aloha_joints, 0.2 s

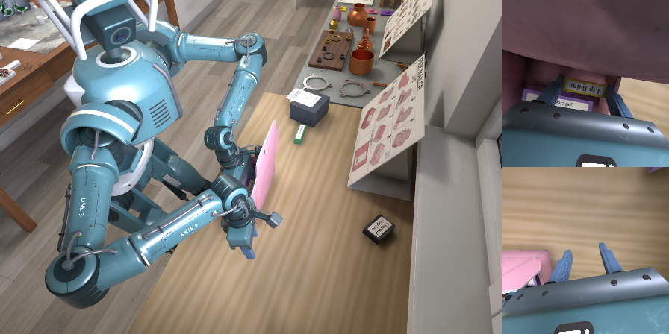R joints 78 78 -79 123 81 -83 45, 397 -329 127, 17 1 -99, 0 -100 -1, 50. L joints 95 -8 -106 99 70 -76 101, 370 -126 80, 36 -7 -93, -19 -98 0, 73. Torso joints 329. Base. Camera 479 -735 862, -11 66 -74, 99 11 -5
[1.651, -0.132, -1.856, 1.732, 1.219, -1.320, 1.767, 0.67, 1.355, 1.354, -1.377, 2.139, 1.411, -1.455, 0.788, 0.45, 0.329, 0.000, 0.000, 0.000]

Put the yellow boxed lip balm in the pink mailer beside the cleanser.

[1.577, -0.147, -1.925, 1.701, 1.138, -1.277, 1.790, 0.63, 1.355, 1.354, -1.377, 2.139, 1.411, -1.456, 0.788, 0.45, 0.329, 0.000, 0.000, 0.000]
